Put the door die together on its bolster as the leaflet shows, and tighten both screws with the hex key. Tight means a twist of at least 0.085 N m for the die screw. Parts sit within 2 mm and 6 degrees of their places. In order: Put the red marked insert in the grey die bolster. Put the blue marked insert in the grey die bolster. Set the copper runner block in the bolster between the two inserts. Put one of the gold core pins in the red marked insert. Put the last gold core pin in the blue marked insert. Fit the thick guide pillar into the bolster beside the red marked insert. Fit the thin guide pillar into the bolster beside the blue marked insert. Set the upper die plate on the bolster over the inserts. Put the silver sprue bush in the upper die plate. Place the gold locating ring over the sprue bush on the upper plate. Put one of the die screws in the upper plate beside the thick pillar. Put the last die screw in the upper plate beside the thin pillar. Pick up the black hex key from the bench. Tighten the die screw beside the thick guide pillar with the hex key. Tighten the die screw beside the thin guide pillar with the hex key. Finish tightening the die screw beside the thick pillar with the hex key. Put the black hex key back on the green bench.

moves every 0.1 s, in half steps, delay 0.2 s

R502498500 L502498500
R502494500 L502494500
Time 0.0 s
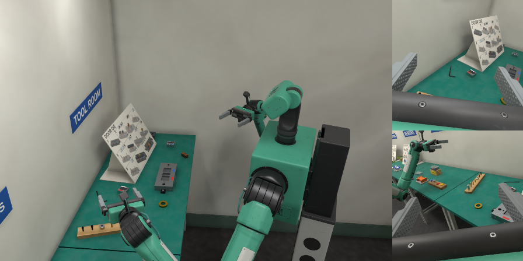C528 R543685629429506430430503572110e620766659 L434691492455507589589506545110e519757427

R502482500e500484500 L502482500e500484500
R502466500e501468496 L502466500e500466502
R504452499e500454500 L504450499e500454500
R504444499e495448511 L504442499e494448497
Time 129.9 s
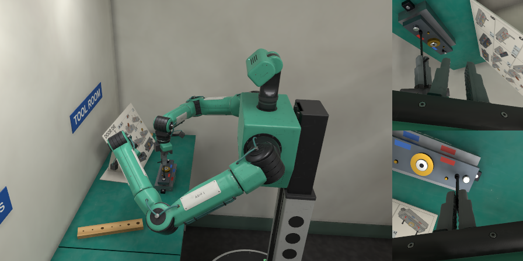C528 R464735605500600500545500411004e504693688 L434714585515575565418472551021e476709480

R504500499500504500500
R504500499500522500500
R502500500500540500500
R502500500500550500500
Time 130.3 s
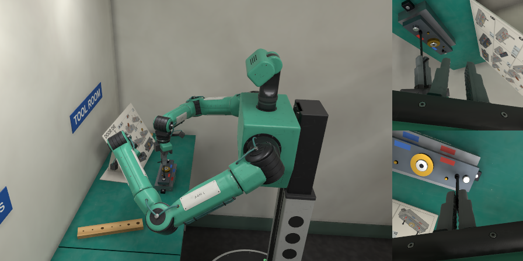C528 R464735605500600500542500409004e504693688 L434714585515575565418472551021e476709480

R502500500500554500500
R502500498500554500500
R502500498500554500500
R502498498500554500500
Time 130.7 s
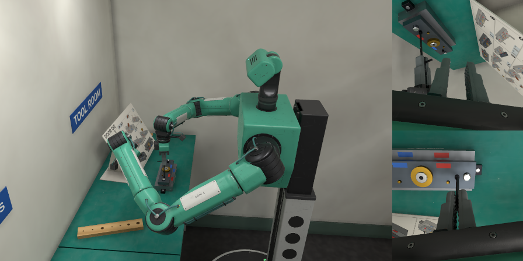C528 R464735606500600500508500400004e505695688 L434714585515575565418472551021e476709480

R502498498498552500500e498490502
R502498498498552500500
R502498500500552500500
R502500500500554500500
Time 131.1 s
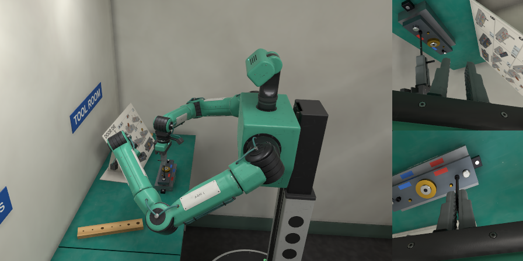C528 R464735605500600500475500403004e505695688 L434714585515575565418473551021e476709480

R502500500500550500500
R502502498500532500500
R502502498
R502502498500502500500
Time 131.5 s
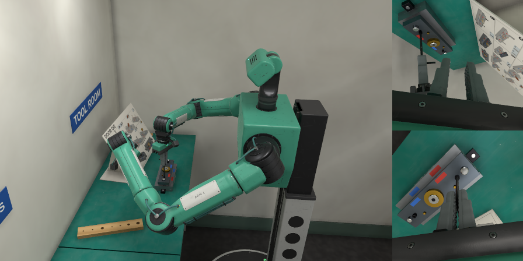C528 R464735606500600499438500421004e505696688 L434714585515575565418473551021e476709480

hold
hold
R502500498500546500500
R504500497500592500500e498494502
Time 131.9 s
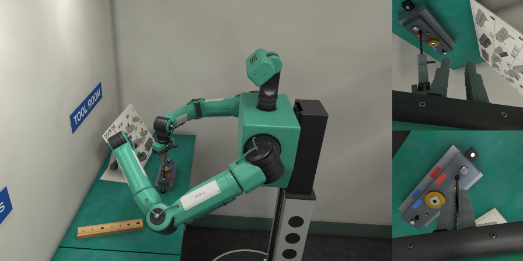C528 R464736606500600500436500423004e505697688 L434714585515575565418472551021e476709480

R504500499500614500500
R504500499500616500500e502506500
R504500497500616500500e500504498
R502500498500618500500e496492501
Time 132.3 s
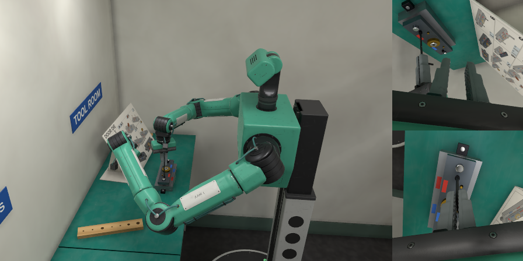C528 R464736606500600500403500474004e505696688 L434714585515575565418472551021e476709480

R502500498500618500500
R502500498500618500500e500506498
R504500497500616500500e498496502
R504500497498618500500
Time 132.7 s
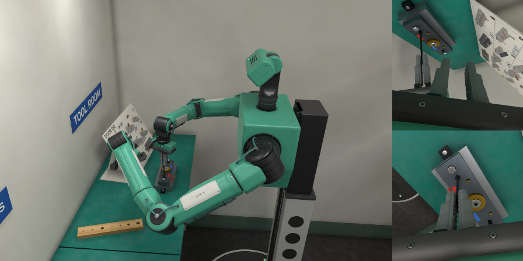C528 R464736606500600500417500555004e505697688 L434714585515575565418472551021e476709480

R502500498498616500500
R502500498500618500500e498498498
R502500498500618498500e496490501
R504500497500616498500
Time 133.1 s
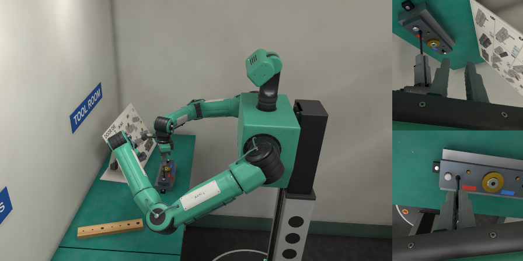C528 R464736606500600500485500599004e505698688 L434714585515575565418473551021e476709480

R504500497500618500500e500504498
R504500497500618500500e498496500
R502500498498618500500
R502500498498618500500
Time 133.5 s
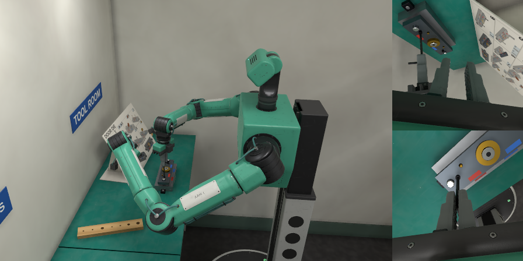C528 R464736605500600500564500577004e505697688 L434714585515575565418472551021e476709480

R502500498500616500500
R502500498500610500500
R502500498498572500500
R502500498498528500500
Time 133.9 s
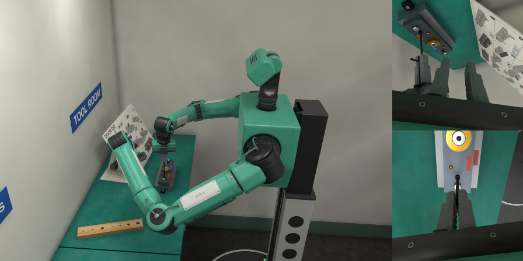C528 R464736605500600500600500504004e506699687 L434714585515575565418472551021e476709480

hold
hold
R502492498
R502484498500490500500
R502484498500450500500
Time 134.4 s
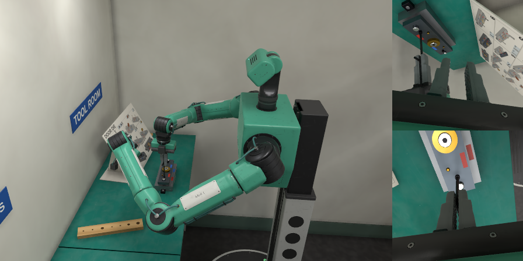C528 R465736605500600500598500482004e506702686 L434714585515575565418472551021e476709480

R502492498500406500500
R504498499500382500500
R502498500500378500500e493470511
R502498500500376500500
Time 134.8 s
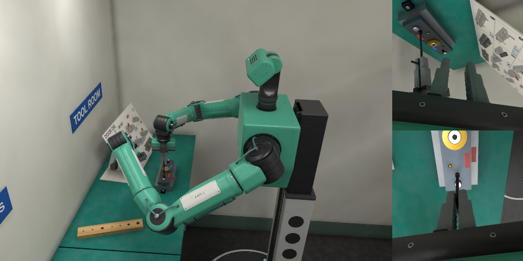C528 R465734605500600500599500516004e505699686 L434714585515575565418472551021e476709480

R502496500500376500500
R502498500500376500500
R502498500500376500500
R502498500498376500500
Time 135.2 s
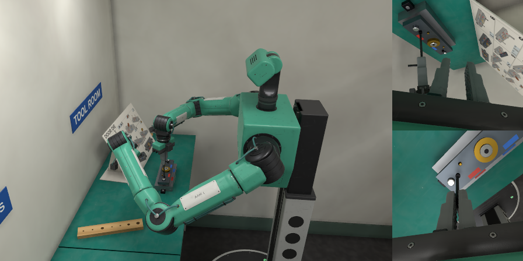C528 R465734605500600500550500586004e504693688 L434714585515575565418472551021e476709480

R502498500498376500500
R502498500500378502500
R502498500500376502500
R502498500500378500500
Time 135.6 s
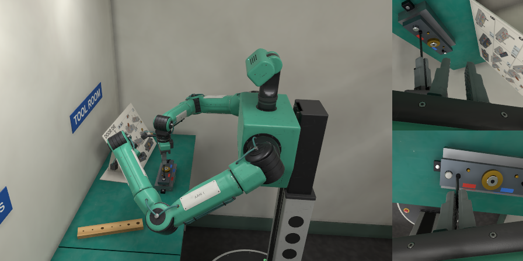C528 R465734605500600499465501594004e504690690 L434714585515575565418472551021e476709480

R502498500500376500500
R500498498500376500500
R500498498500376500500e492478499
R500498498500376500500
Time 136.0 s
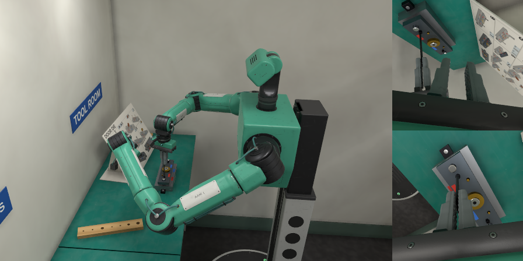C528 R464734606500600500406500533004e503686690 L434714585515575565418472551021e476709480

R502498498500376500500
R502498500500378500500
R502498500500378500500
R502498498500376500500
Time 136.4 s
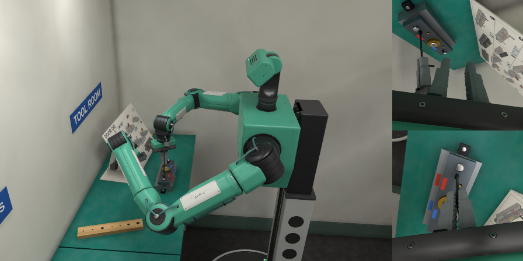C528 R464734605500600500415500447004e502682691 L434714585515575565418473551021e476709480

R502498498500376500500
R502496498500376500500
R502498498500384502500e496482501
R502498498500426502500
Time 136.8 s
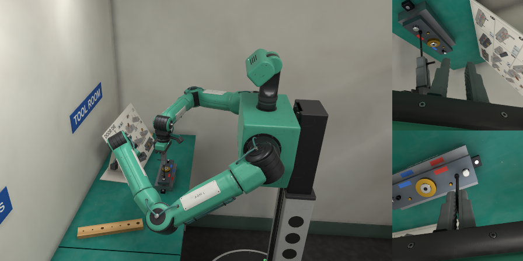C528 R464734605500600499487499401004e502679691 L434714585515575565418472551021e476709480

R502498498500470500500
hold
R502498500
hold
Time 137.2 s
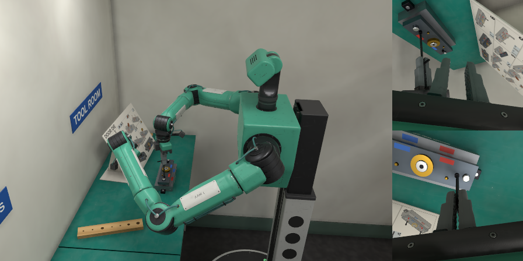C528 R464734605500600499541500409004e501677691 L434714585515575565418472551021e476709480

R504506499
R504512499502504502500
R502510500502516502500
R502502500500534500500
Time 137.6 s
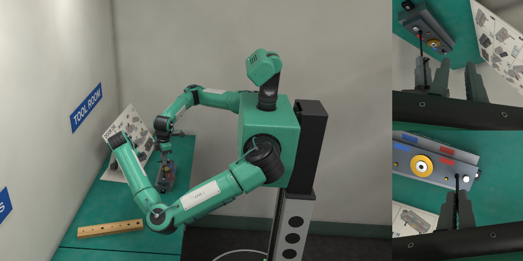C528 R464735605500600500541500409004e501677691 L434714585515575565418472551021e476709480

R502498500500568500500
R502498500500600500500
R502498500500616500500
R502498500500620500500
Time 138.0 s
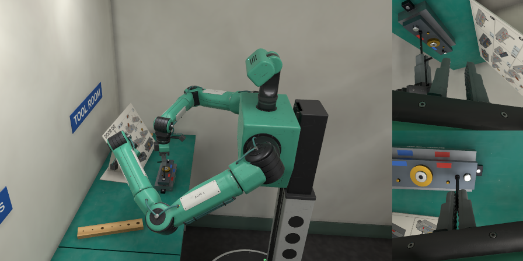C528 R464736605499600500506500400004e501679691 L434714585515575565418473551021e476709480

R502498500500620500500
R504500499500620500500
R504500499500620502500
R504500497500622502500e502512500
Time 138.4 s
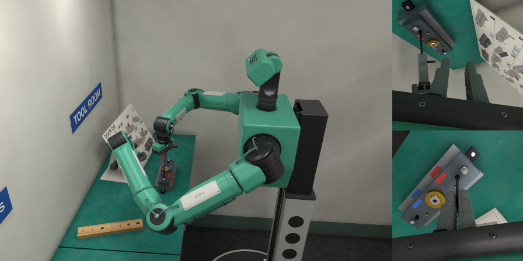C528 R464736606500600500429500430004e502682691 L434714585515575565418472551021e476709480

R502498498500620500500
R502498498498620500500
R502498498498620500500
R504498497498622502500
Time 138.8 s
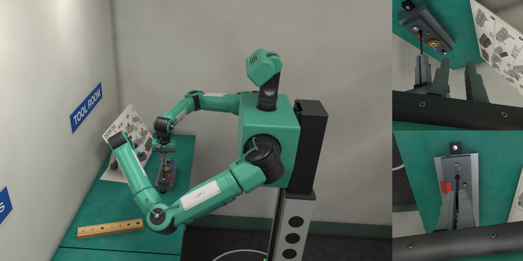C528 R464736606500600501400500498004e503685690 L434714585515575565418472551021e476709480

R502498498500620502500
R501498496500620500500
R502500498500622500500
R502500498498622502500
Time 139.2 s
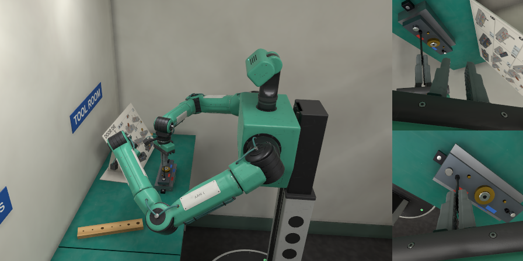C528 R465736606500600500441500581004e504689690 L434714585515575565418472551021e476709480

R502500498498620502500
R500498498500620502500
R500498498500620500500e501518492
R500498498500620500500
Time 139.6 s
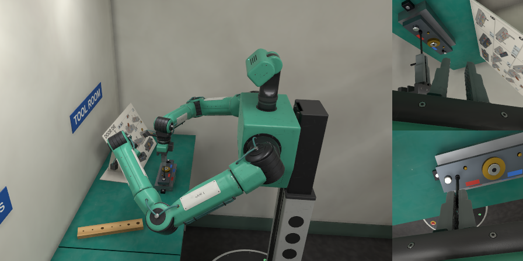C528 R465736606500600500524500597004e505694689 L434714585515575565418472551021e476709480

R502500500500620502500e498494500
R502500500500620502500
R502498500500620502500
R502498498500612500500
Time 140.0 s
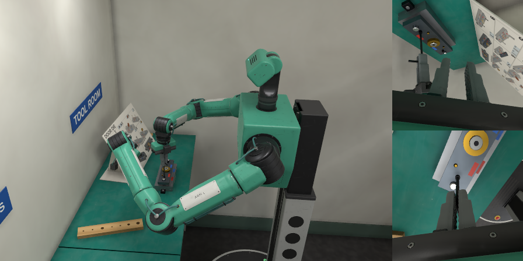C528 R464736606500600500589500545004e505697688 L434714585515575565418472551021e476709480

R502498498500572500500
R502498498500530500500
hold
hold
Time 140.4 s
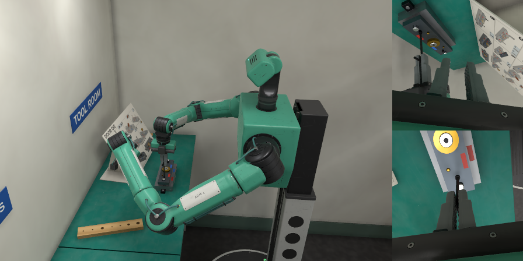C528 R464736606500600500599500483004e506700687 L434714585515575565418473551021e476709480

R502492500e499492504
R502484500498492500500e496486503
R502486498500450500500e493480505
R502494498500406500500
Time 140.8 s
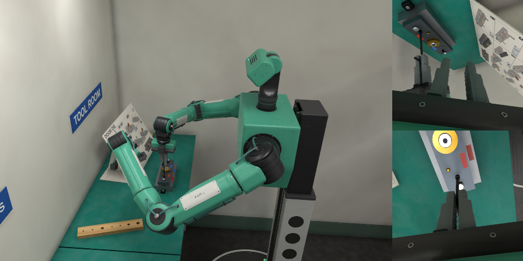C528 R464735606500600500598500483004e506699687 L434714585515575565418472551021e476709480

R502498500500382500500
R502496500500378500500
R504498497500378502500
R504498497500378500500
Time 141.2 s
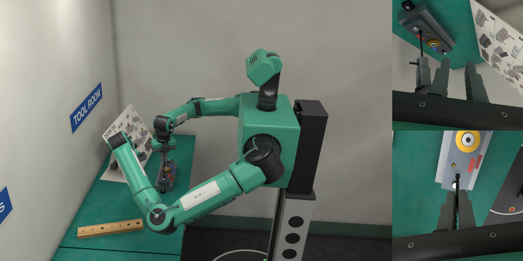C528 R464734606500600500588500547004e505695688 L434714585515575565418473551021e476709480

R502498500500378500500
R500496500500376500500
R502498500500376500500
R502498500500376500500
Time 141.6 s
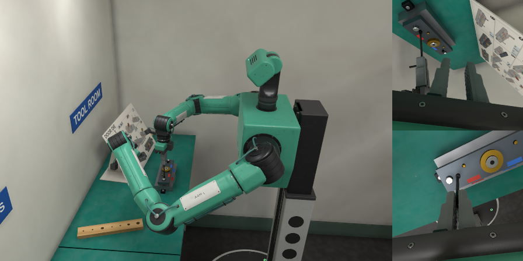C528 R464734605500600500520500598004e504691689 L434714585515575565418472551021e476709480

R502498500500378500500e494476503
R502498500500376500500
R502498498500376500500
R502498498500376500500
